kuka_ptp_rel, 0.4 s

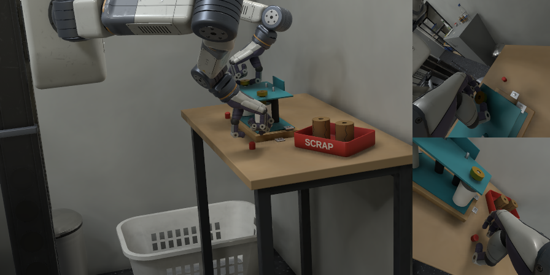R joints 92 40 -127 122 -151 65 -73, 483 -149 31, 0 0 -100, 100 -2 0, 22, tips 16 21 106, 17 73 108, 7 43 74, -10 40 66, -22 39 59. L joints 88 9 -104 58 111 -111 -158, 543 101 115, -1 -1 -100, 90 -44 -1, 12, tips 18 -27 107, 18 -65 107, 6 -45 63, -10 -42 56, -22 -42 51. Torso joints 696. Base. Camera -4 -1795 540, 21 94 -28, 97 -24 -8

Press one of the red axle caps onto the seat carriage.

R: PTP_REL {A1 -0.41, A2 -0.25, A3 -0.05, A4 -0.30, A5 -0.35, A6 0.00, A7 0.22}
L: PTP_REL {A1 -1.35, A2 3.10, A3 2.04, A4 -2.05, A5 7.65, A6 4.57, A7 16.56}
L: GRIP(16.0)
L: SET_thumb({thumb_x -0.3, thumb_y 11.6, thumb_z 3.8})
L: SET_index({index_x -2.1, index_y -12.6, index_z 4.2})
SET_torso({t1 3.0})
